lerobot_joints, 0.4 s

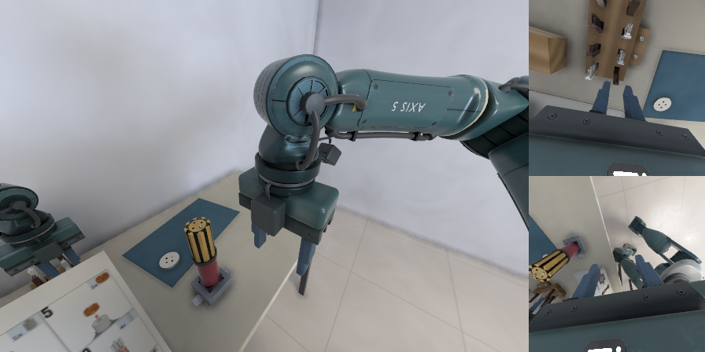R joints 117 29 -83 122 -59 94 141, 287 -63 304, 0 1 -100, -71 -70 -1, 64. L joints 110 71 -119 97 -85 80 -107, 444 414 123, 1 0 -100, 75 -66 1, 24. Torso joints 315. Base. Head -9 29. Camera 119 -13 529, 86 -13 -49, -15 -99 0
{"right_j1.pos": 116.9, "right_j2.pos": 29.3, "right_j3.pos": -82.6, "right_j4.pos": 122.0, "right_j5.pos": -59.1, "right_j6.pos": 93.8, "right_j7.pos": 140.8, "right_grip.pos": 58, "left_j1.pos": 110.2, "left_j2.pos": 70.8, "left_j3.pos": -118.5, "left_j4.pos": 96.9, "left_j5.pos": -84.6, "left_j6.pos": 79.6, "left_j7.pos": -107.1, "left_grip.pos": 22, "t1.pos": 315.0, "forward.pos": 0.0, "left.pos": 0.0, "turn_left.pos": 0.0, "pan.pos": -8.7, "tilt.pos": 29.5}

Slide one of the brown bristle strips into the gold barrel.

{"right_j1.pos": 116.9, "right_j2.pos": 29.2, "right_j3.pos": -82.6, "right_j4.pos": 122.0, "right_j5.pos": -59.1, "right_j6.pos": 93.8, "right_j7.pos": 140.8, "right_grip.pos": 58, "left_j1.pos": 108.9, "left_j2.pos": 70.9, "left_j3.pos": -118.8, "left_j4.pos": 96.7, "left_j5.pos": -85.3, "left_j6.pos": 78.2, "left_j7.pos": -107.4, "left_grip.pos": 22, "t1.pos": 315.0, "forward.pos": 0.2, "left.pos": 0.0, "turn_left.pos": 0.0, "pan.pos": -8.7, "tilt.pos": 29.5}
